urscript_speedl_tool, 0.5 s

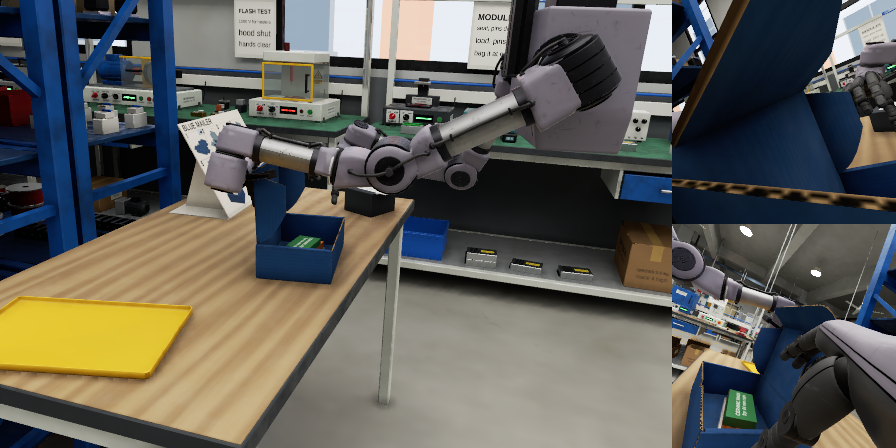R -15 356 1408, -14 68 -72, -48 -68 -55, 94, tips 15 -8 124, 25 101 126, 5 101 126, -16 101 122, -39 97 106. L -175 333 1276, 19 76 62, 22 58 -79, 94, tips 15 7 124, 25 -101 125, 5 -101 125, -16 -101 122, -39 -97 106. Base. Camera 498, 1 30 95, 100 -4 0

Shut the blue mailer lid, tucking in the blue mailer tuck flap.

speedl(in_tool([0.043, 0.042, 0.057, 0.00, 0.00, 0.00]), a=5) # right
rq_move(6) # right
set_thumb([0.000, 0.000, 0.000]) # right
set_index([0.000, 0.000, 0.000]) # right
set_middle([0.000, 0.000, 0.000]) # right
set_ring([0.000, 0.000, 0.000]) # right
set_little([0.000, 0.000, 0.000]) # right
speedl(in_tool([0.001, 0.000, 0.001, 0.00, 0.00, 0.01]), a=5) # left
rq_move(5) # left
set_thumb([0.000, 0.000, 0.000]) # left
set_index([0.000, 0.000, 0.000]) # left
set_middle([0.000, 0.000, 0.000]) # left
set_ring([0.000, 0.000, 0.000]) # left
set_little([0.000, 0.000, 0.000]) # left
set_base([0.000, 0.000, 0.000])
